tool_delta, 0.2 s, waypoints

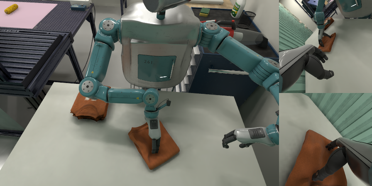R 79 729 320, -1 100 -1, 7 -1 -100, 96, tips 16 -10 123, 21 106 124, 4 106 125. L 378 598 242, 0 100 0, 99 0 -13, 42, tips 15 -18 125, 22 -76 125, 4 -75 125. Base. Camera 751, 1 77 64, 100 -1 0

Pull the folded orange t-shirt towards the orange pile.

R498500503501500519499t501502500i500500500m499497500 L500500500500500500499t500500499m500500500 B500500500
